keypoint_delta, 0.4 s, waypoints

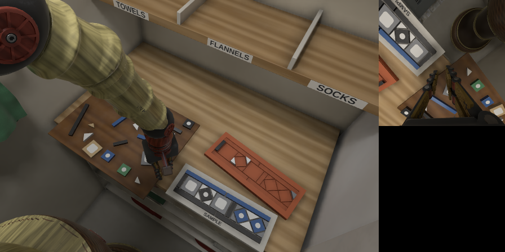R -58 782 352, 1 100 0, -94 1 -33, 21. Base. Camera 845, 3 83 56, 100 -3 0

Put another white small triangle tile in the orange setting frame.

R411512482496501502499500495 B500500500
